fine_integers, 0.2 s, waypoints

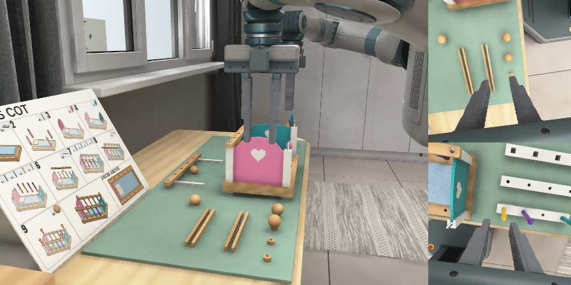R 426 -290 180, 0 1 -100, 1 -100 -1, 35. L 441 275 207, 0 0 -100, -100 0 0, 35. Base. Camera 343 985 374, 25 -94 -24, -97 -25 0
42558,-28959,18018,-31285,-114,19,3466,44054,27458,20673,22199,-22222,42,3528,0,0,0

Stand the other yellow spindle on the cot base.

42630,-30027,14641,-31445,-43,-25,3466,44081,27486,20644,22178,-22191,32,3528,40,87,-3
